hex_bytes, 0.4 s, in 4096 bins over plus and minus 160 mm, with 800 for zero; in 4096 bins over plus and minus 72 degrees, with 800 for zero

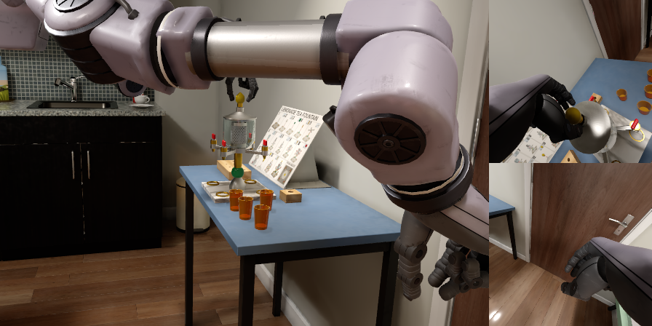R 187 203 407, -5 96 26, 94 -4 33, 19, tips 14 30 125, 22 64 125, 5 63 125, -11 40 66, -27 38 60. L -9 108 1509, -1 100 0, -99 -1 12, 39, tips 15 -20 124, 23 -74 126, 5 -73 126, -11 -41 63, -27 -39 56. Base. Camera 440, 1 21 98, 100 -3 0

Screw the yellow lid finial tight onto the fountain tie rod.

800800800800800800CDE8008008008008008008008008008008008008008008007EA8038088008052CE99A800800800800800800800800800802801811802804819800800800
